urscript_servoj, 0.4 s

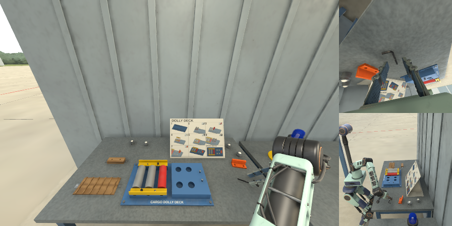R joints 42 60 -24 69 52 86 36, 459 -356 35, 27 57 -78, -91 42 -1, 48. Torso joints 301. Base. Camera 12 135 664, 91 0 -41, 0 -100 0
servoj([0.7417, 1.0442, -0.4140, 1.1995, 0.9000, 1.4983, 0.6353])
rq_move(166)
set_torso([0.301])
set_base([0.000, 0.000, 0.0000])

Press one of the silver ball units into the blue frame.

servoj([0.6168, 0.8245, -0.4424, 1.4669, 0.8972, 1.4065, 0.6406])
rq_move(167)
set_base([0.000, 0.000, 0.0001])
